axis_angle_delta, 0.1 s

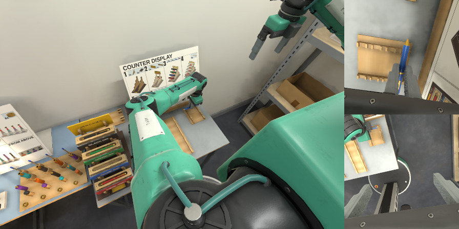R 437 -247 1254, 0 0 -100, 0 -100 0, 110. L 574 -86 833, 0 0 -100, 100 5 0, 10. Base. Camera 120 272 1580, 49 -25 -83, -39 -92 5

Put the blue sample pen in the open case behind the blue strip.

right position: 0.0 0.0 0.0; rotation: -0.79 -0.60 0.07 0.1
left position: -1.2 3.3 3.2; rotation: -0.16 0.96 0.24 0.2; gripper: 0.8
base: 0.0 0.0 0.0
